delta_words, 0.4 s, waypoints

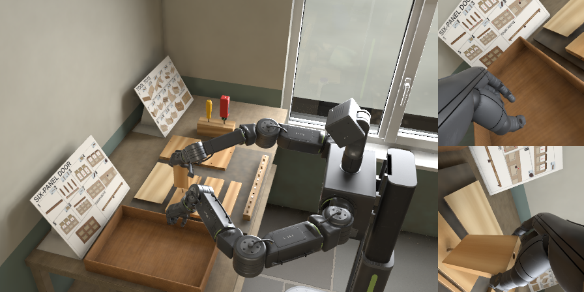R -142 1144 1433, 15 85 50, -96 0 28, 42, tips 12 2 105, 13 74 105, 5 38 52, -8 37 47, -19 35 43. L -135 1172 1141, 0 100 -1, 96 -1 -28, 14, tips 13 -21 104, 13 -58 106, 5 -36 63, -9 -34 56, -18 -33 50. Base. Camera 2134, 1 58 81, 100 -2 0

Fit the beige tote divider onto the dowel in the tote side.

R down 3 tipaway 0 close 15t501522499i502479498m500500500r500500500l500500500 L right 0 close 1t500500500i500500500m500500500r500500499l500500500 B500500500
